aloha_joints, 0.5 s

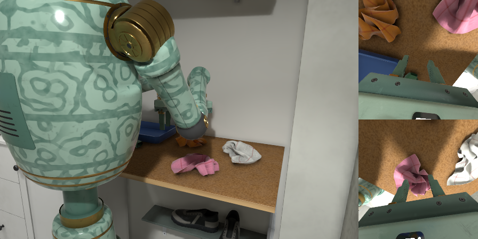R joints 36 2 -28 88 130 158 79, 466 -101 132, 0 1 -100, 89 -45 0, 50. L joints 46 8 -47 82 87 -136 23, 474 71 122, 1 0 -100, -96 -26 -1, 50. Torso joints 459. Base. Camera -384 -652 440, 77 58 -25, 60 -80 1
[0.804, 0.139, -0.812, 1.434, 1.526, -2.378, 0.402, 0.46, 0.632, 0.027, -0.486, 1.543, 2.261, 2.765, 1.381, 0.45, 0.459, 0.000, 0.000, 0.000]

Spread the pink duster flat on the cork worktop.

[0.816, 0.100, -0.856, 1.408, 1.462, -2.329, 0.100, 0.40, 0.561, 0.116, -0.545, 1.696, 2.262, 2.847, 1.502, 0.40, 0.459, 0.000, 0.000, 0.000]
